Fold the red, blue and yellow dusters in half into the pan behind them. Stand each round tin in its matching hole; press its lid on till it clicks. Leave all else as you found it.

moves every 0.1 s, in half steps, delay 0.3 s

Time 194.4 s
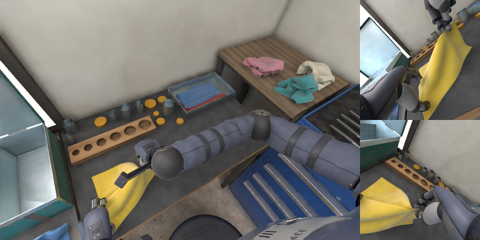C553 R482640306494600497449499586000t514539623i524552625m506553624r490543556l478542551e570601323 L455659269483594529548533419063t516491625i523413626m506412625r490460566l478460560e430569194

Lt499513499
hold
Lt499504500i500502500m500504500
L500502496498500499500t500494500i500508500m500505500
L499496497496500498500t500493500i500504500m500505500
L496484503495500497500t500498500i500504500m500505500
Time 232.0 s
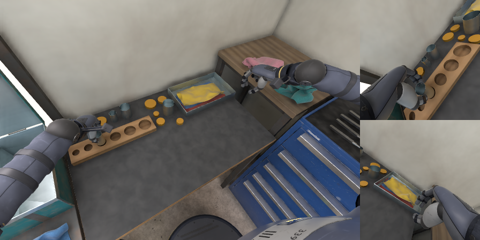C553 R579613378489598518451479584022t515528625i524566626m506565625r490540566l479539560e672577318 L432646335499600503518503402028t516475624i524431625m507431625r490457556l478458550e426581232

L503502499
L502504501
L502504501
L500506500
L500508500
L500508500
L500508500
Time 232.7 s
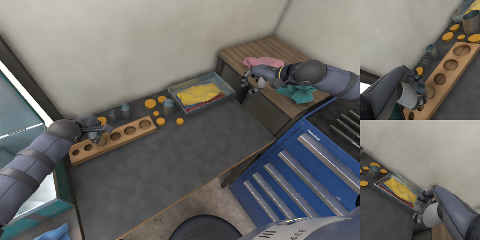C553 R579613378489598518451479584022t515528625i524566626m506565625r490540566l479539560e672577318 L433647335499600503518503402028t516475624i524431625m507431625r490457556l478458550e426582233

L501510498
L501510498
L500508500
L500508500
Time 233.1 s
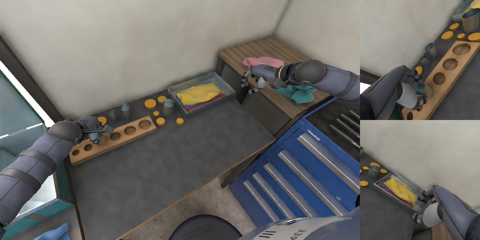C553 R579613378489598518451479584022t515528625i524566626m506565625r490540566l479539560e672577318 L433649335499600503518503402028t516475624i524431625m507431625r490457556l478458550e426582233

L500506500
L500506500
hold
hold
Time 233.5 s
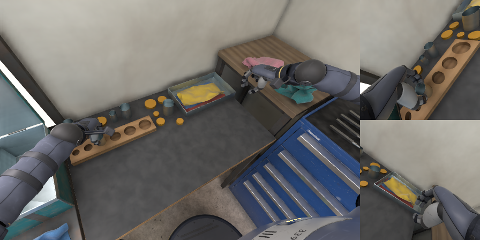C553 R579613378489598518451479584022t515528625i524566626m506565625r490540566l479539560e672577318 L433651335499600503518503402028t516475624i524431625m507431625r490457556l478458550e426583233

hold
Lt500492498i499505499m500504498
Lt500501500i500501500m500501500
Lt500501500i500498500m500498500
Lt500502500i500497500m500497500
Lt500503500i500496500m500496500
Lt500506500i500494500m500494500r500501502l500501501
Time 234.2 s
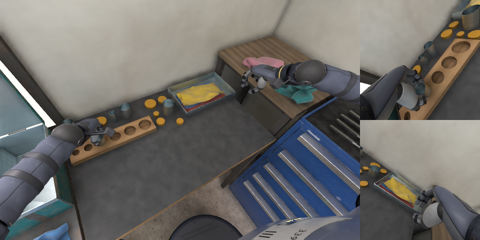C553 R580613378489598518451479584022t515528625i524566626m506565625r490540566l479539560e672577318 L433651335499600503518503402031t515477624i524430625m507431625r490457556l478458550e426583233

Li500496500r500504504l500502505
Lr500501505l500501504
Lr500501503l501502504
Lr500499504l501501504
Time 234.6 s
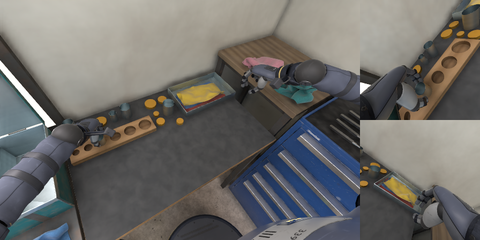C553 R579613378489598518451479584022t515528625i524566626m506565625r490540566l479539560e672577318 L433652335499600503518503402042t515481624i524424625m507425625r490458558l478459552e426583233

Ll501501504
Lr500499503
L500496500r500500502
L500490500l500500501
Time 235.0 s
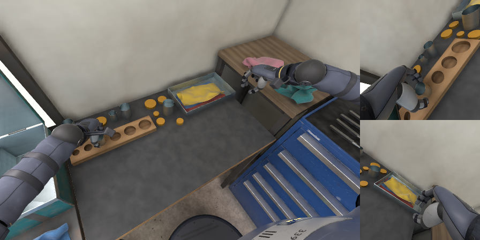C553 R579613378489598518451479584022t515528625i524566626m506565625r490540566l479539560e672577318 L433652335499600503518503402044t515483624i524424625m507424625r490459563l479461558e426583233

L500480500
L500472500r500501501
L500474500
L501486498
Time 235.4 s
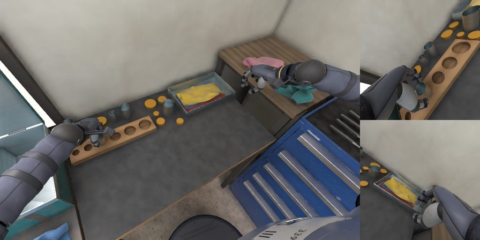C553 R579613378489598518451479584022t515528625i524566626m506565625r490540566l479539560e672577318 L433649335499600503518503402044t515483624i524424625m507424625r490459565l479461559e426583233

L500496500
Lr500500501
hold
L502492508500498500500
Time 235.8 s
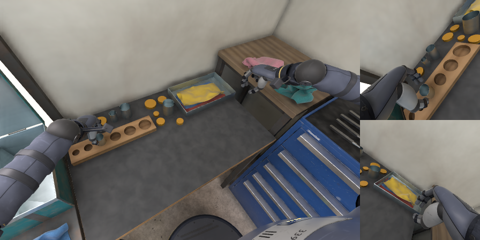C553 R579613378489598518451479584022t515528625i524566626m506565625r490540566l479539560e672577318 L433646335499600503518503402044t515483624i524424625m507424625r490459565l479461559e426582232

L503480524498496499500
L502476538496492500500e505490541
L504484548496490500500
L506492551498492499500
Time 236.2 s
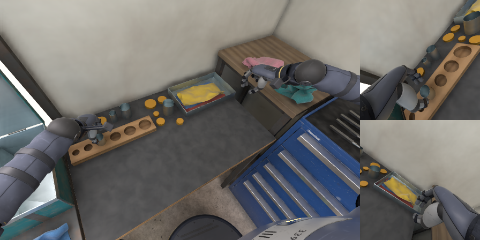C553 R579612378489598518451479584022t515528625i524566626m506565625r490540566l479539560e672577318 L433644338500600502520502402044t515483624i524424625m507424625r490460566l479461559e426582235

L507498550498492499500
L509498550500492500500
L511500551502494501500
L511502551501494503500
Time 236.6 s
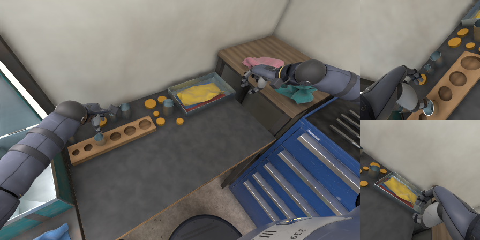C553 R580613378489598518451479584022t515528625i524566626m506565625r490540566l479539560e672578318 L434642348500600500526500403044t515483624i524424625m507424625r490460566l479461559e428581246

L511502551500494500500
L511504550500494500500
L510506544502494501500
L508516536502494501500
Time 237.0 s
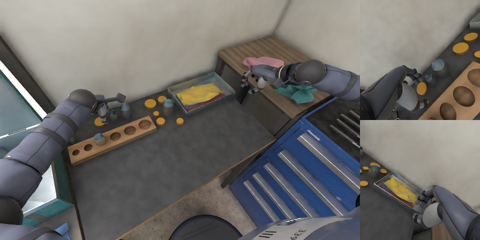C553 R579613378489598518451479584022t515528625i524566626m506565625r490540566l479539560e672577318 L436642360500600500531500405044t515483624i524424625m507424625r490459566l479461559e433583257

L504530525
L503540515500496500500
L502540505
L502534501
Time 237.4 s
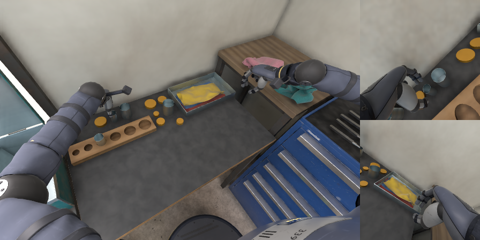C553 R580613378489598518451479584022t515528625i524566626m506565625r490540566l479539560e672577318 L438646368500600500534500406044t515483624i524424625m507424625r490459566l479461559e437586265

L498522499
L500512500
hold
hold
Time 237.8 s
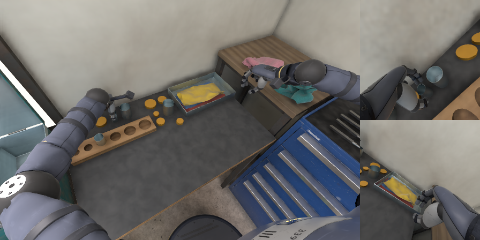C553 R579613378489598518451479584022t515528625i524566626m506565625r490540566l479539560e672577318 L438653369500600500535500407044t515483624i524424625m507424625r490459566l479461559e439589267

hold
Lt500495500i500505500m500505500
hold
Li500505500m500505500
Lt500496500i500505500m500505500
Li500505500m500505500
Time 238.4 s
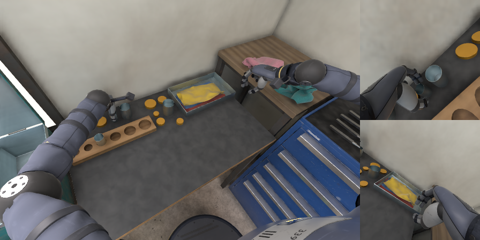C553 R579613378489598518451479584022t515528625i524566626m506565625r490540566l479539560e672578318 L438654369500600500535500407037t515480624i524428625m507427625r490459566l479461559e439589267

Lt500496500i500505500m500505500
Lt499496500i500505500m500505500
Lt499496500i500505500m500505500
Lt500501500i500505500m500501500
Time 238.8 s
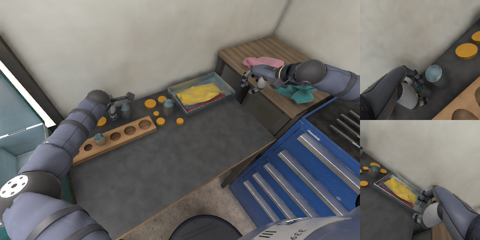C553 R579613378489598518451479584022t515528625i524566626m506565625r490540566l479539560e672578318 L438654369500600500535500407028t516476624i524434625m507433625r490459566l479461559e439589267

Lt501494498i499502499m500503498r500500499
Lt501487496i499504498m499505497r500500497l500499498
Lt502483496i499504498m499506497l501500497
Lt501488498m500505499r500500497l501499497
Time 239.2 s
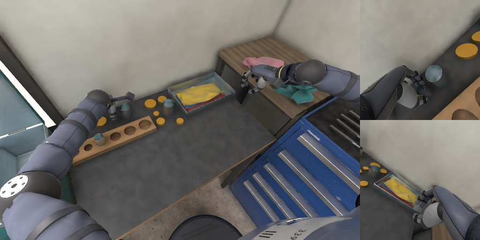C553 R580613378489598518451479584022t515528625i524566626m506565625r490540566l479539560e672577318 L438654369500600500535500407025t515476625i524437626m507435626r490460566l479461559e439589267

Lr500500497l501499498
Lm500506498l500500498
Lt500489497i499506498r500500497l500500498
Lt500488497m500507497l500500498
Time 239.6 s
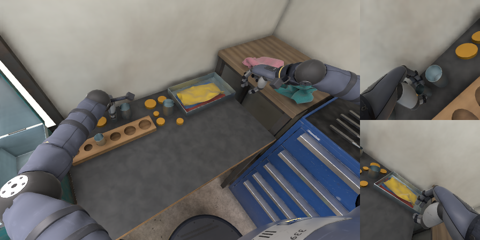C553 R579613378489598518451479584022t515528625i524566626m506565625r490540566l479539560e672578318 L438654369500600500535500407023t516473624i524436625m506435626r490459562l479460556e439589267

Lr500500497l500499498
Ll500499498
L501496498t501487497r499499497l500499498
L501490498t501486496l500499498
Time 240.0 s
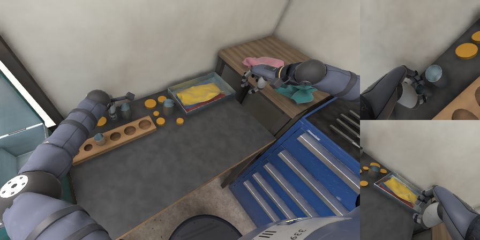C553 R579613378489598518451479584022t515528625i524566626m506565625r490540566l479539560e672578318 L438654369500600500535500407022t515473624i524436625m506435625r491460560l479460554e439589267

L498480499i499506498e496484500
L498472499r500499499
L495470493i499507498m499508497r500498499
L488470480t501486496
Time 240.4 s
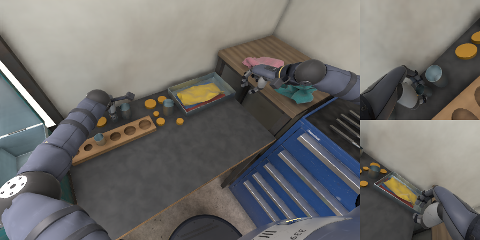C553 R579613378489598518451479584022t515528625i524566626m506565625r490540566l479539560e672577318 L438652368500600500535500407022t515473624i524436625m507435625r490459557l478459551e439588267

L477472467t501485496
L468478455
L466482449i498508498
L465488447
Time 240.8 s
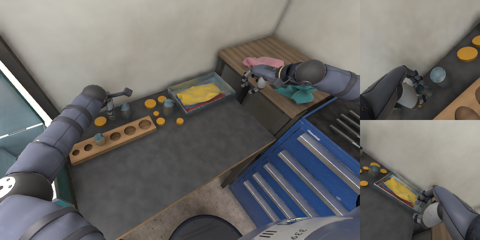C553 R580613378489598518451479584022t515528625i524566626m506565625r490540566l479539560e672577318 L436646366500600500536500407022t516473624i524436625m506435625r490457556l478458551e435585262

L466494449
L467498452
L466500454
L464500453
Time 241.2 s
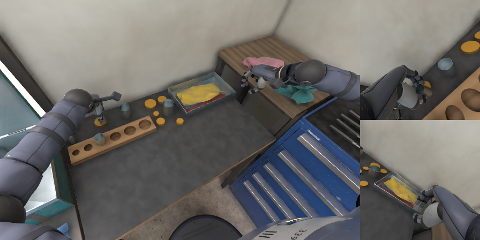C553 R579613378489598518451479584022t515528625i524566626m506565625r490540566l479539560e672577318 L429642355500600500536500407022t516473624i524436625m506435625r490457556l478458551e430583251

L470498451
L476498453
L489502453
L501504453497500501500t500485496e492486457
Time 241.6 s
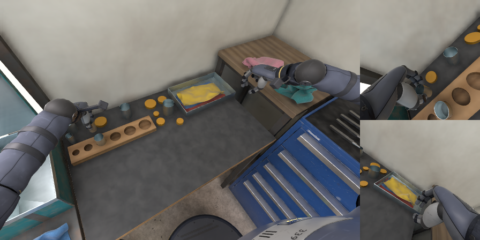C553 R579613378489598518451479584022t515528625i524566626m506565625r490540566l479539560e672577318 L421642343500600500536500407022t516473624i523436625m506435625r490457556l478458551e427582240

L511508456
L513512464497500501500
L512518474
L508516486
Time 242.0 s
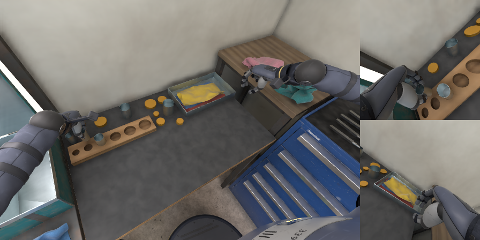C553 R579613378489598518451479584022t515528625i524566626m506565625r490540566l479539560e672577318 L420643333499600500536500407022t515473624i523436625m506435625r490457556l478458551e425580231

L503510495
L501504498
hold
hold
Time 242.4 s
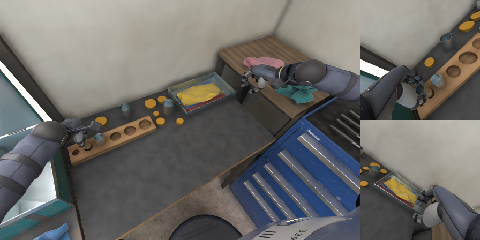C553 R579613378489598518451479584022t515528625i524566626m506565625r490540566l479539560e672577318 L422646329499600499535499406022t515473624i523436625m506435625r490457556l478458551e425580229

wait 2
L500500500
L500502500501500498500
L500504500
L500506500
L500508500
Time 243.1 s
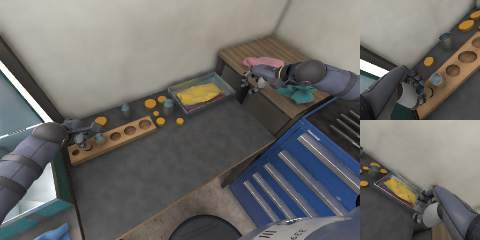C553 R579613378489598518451479584022t515528625i524566626m506565625r490540566l479539560e672577318 L422647329500600499535499406022t515473624i523436625m506435625r490457556l478458551e425580229

L500508500
L500508500
L501510498
L501510498
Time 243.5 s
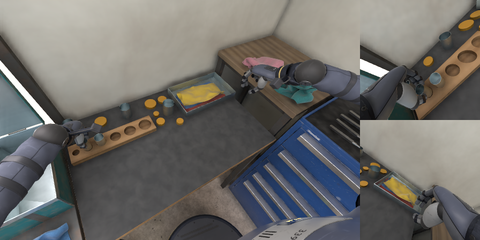C553 R579613378489598518451479584022t515528625i524566626m506565625r490540566l479539560e672577318 L422648329500600499535499406022t515473624i523436625m506435625r490457556l478458551e425581229

L500510500
L500510500
L500510500
L500508500
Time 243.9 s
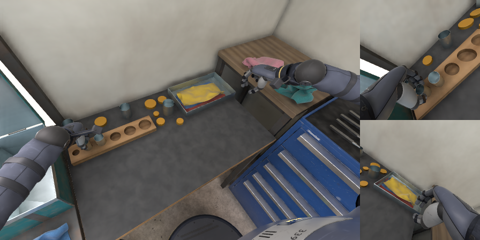C553 R579613378489598518451479584022t515528625i524566626m506565625r490540566l479539560e672577318 L422651329500600499535499406022t515473624i523436625m506435625r490457556l478458551e425581229

L500506500
hold
hold
hold
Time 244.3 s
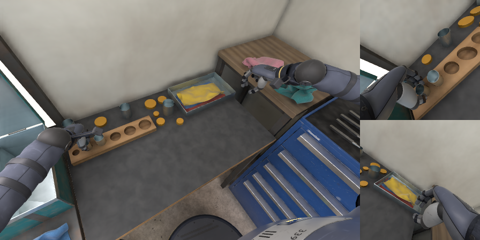C553 R579613378489598518451479584022t515528625i524566626m506565625r490540566l479539560e672577318 L422652329500600499535499407022t515473624i523436625m506435625r490457556l478458551e425582229

Lt500492498i500504499m500504499
Lt501500500i500500501m500501500
Lt500502500i500498500m500498500
Lt500503500i500497500m500497500
Lt500503500i500496500m500496500
Lt500504500i500494500m500494500r500501502l500501501
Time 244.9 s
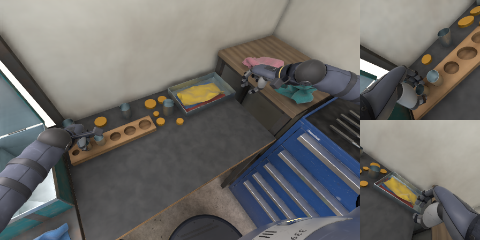C553 R579613378489598518451479584022t515528625i524566626m506565625r490540566l479539560e672577318 L422652329500600499535499406024t515474624i524435626m506435625r490457556l478458551e425582229

Lr500503503l501503503
Lr500502506l500502505
Lm501499500r500501504
Li500499500l500500502
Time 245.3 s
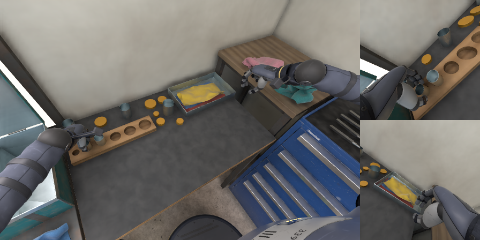C553 R579613378489598518451479584022t515528625i524566626m506565625r490540566l479539560e672577318 L422653329500600499535499406035t515478624i524429625m506428625r490458558l478460552e425582229

Lr500500502l501500502
Lr500500502
L500496500r500500502
L500492500r500500502l500500502
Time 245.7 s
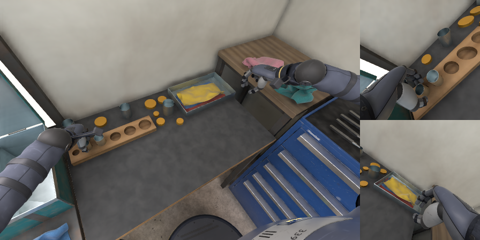C553 R579613378489598518451479584022t515528625i524566626m506565625r490540566l479539560e672577318 L422653329500600499535499406037t515479624i524428625m507427625r490460562l479461557e425582229

L500484500r500500502
L500474500r500500502l500500502
L501474498
hold
L500498500
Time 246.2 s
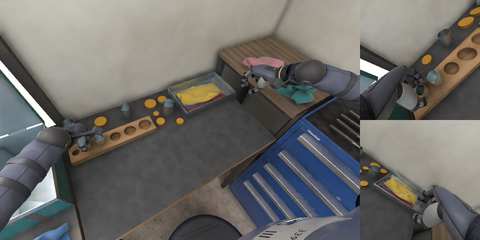C553 R579613378489598518451479584022t515528625i524566626m506565625r490540566l479539560e672577318 L422650329500600499535499406037t515479624i524428625m507427625r490460565l478461559e425581229

hold
hold
L497492501501504503500
L495484504499510506500
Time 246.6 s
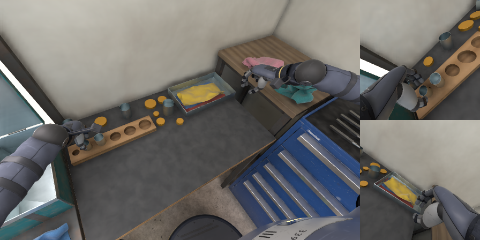C553 R579613378489598518451479584022t515528625i524566626m506565625r490540566l479539560e672577318 L422648329500600499535499406037t515479624i524428625m507427625r490460566l478461560e425580228

L489482508499518511500
L484484512497526514500
L481490514498530517500
L478494515498532517500
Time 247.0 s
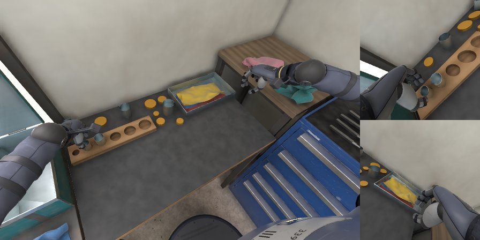C553 R579613378489598518451479584022t515528625i524566626m506565625r490540566l479539560e672577318 L421645330497600499530500405037t515479624i524428625m507427625r490460566l478461560e425580229

L476496514499532515500
L472500514501532514500
L465506515501532514500e501498514
L458510514501534514500
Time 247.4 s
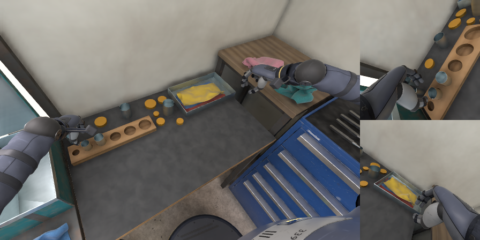C553 R579613378489598518451479584022t515528625i524566626m506565625r490540566l479539560e672577318 L416643333484599499508500400037t515479624i524428625m507427625r490460566l478461560e425580231

L458514514501532514500
L464518512502528513500
L476522507502518508500
L486526501502510505500
